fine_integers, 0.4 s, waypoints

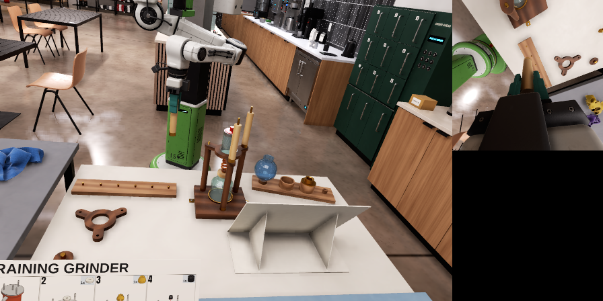R 498 236 394, 1 0 -100, 97 23 1, 25. Base. Camera 1464 766 818, -85 -26 -47, -37 92 15
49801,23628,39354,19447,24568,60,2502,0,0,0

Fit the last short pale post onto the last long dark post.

45474,31257,41777,9566,29937,37,44,-2,-1,0
